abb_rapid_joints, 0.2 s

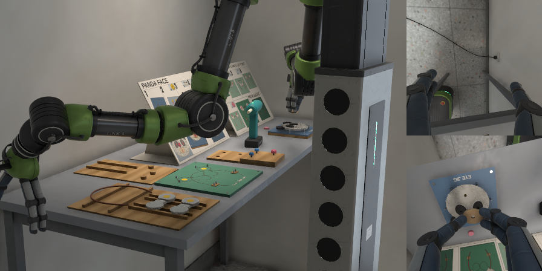R joints 58 14 93 -16 -72 -147, 350 -676 107, 9 4 -100, -2 100 3, 22, tips 0 -22 145, 12 17 146, -12 17 146. L joints 62 11 88 40 -72 112, 391 646 67, 12 12 -99, 99 -1 12, 126, tips 0 75 145, 12 -74 147, -12 -74 147. Torso joints 683. Base. Camera -563 1332 495, 55 -81 -23, -83 -56 0
T_ROB_R: MoveAbsJ [57.8,13.6,93.3,-15.8,-71.8,-146.9], vmax, fine, tool0;
T_ROB_R: g_MoveTo 21.9;
T_ROB_R: Set_thumb [0.0,-21.7,145.2];
T_ROB_R: Set_index [11.5,17.1,146.2];
T_ROB_R: Set_middle [-11.5,17.5,146.5];
T_ROB_L: MoveAbsJ [62.0,10.9,88.1,39.5,-72.1,111.7], vmax, fine, tool0;
T_ROB_L: g_MoveTo 126.1;
T_ROB_L: Set_thumb [0.0,75.2,145.4];
T_ROB_L: Set_index [11.5,-74.1,146.5];
T_ROB_L: Set_middle [-11.5,-74.1,146.5];
Set_torso [682.5];
Set_base [0.0,0.0,0.0];

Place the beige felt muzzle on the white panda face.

T_ROB_R: MoveAbsJ [59.2,13.7,87.7,-16.4,-65.2,-152.6], vmax, fine, tool0;
T_ROB_R: g_MoveTo 7.0;
T_ROB_R: Set_thumb [0.0,-17.6,144.2];
T_ROB_R: Set_index [11.5,14.7,145.4];
T_ROB_R: Set_middle [-11.5,13.7,145.4];
Set_base [-0.1,-0.2,0.0];
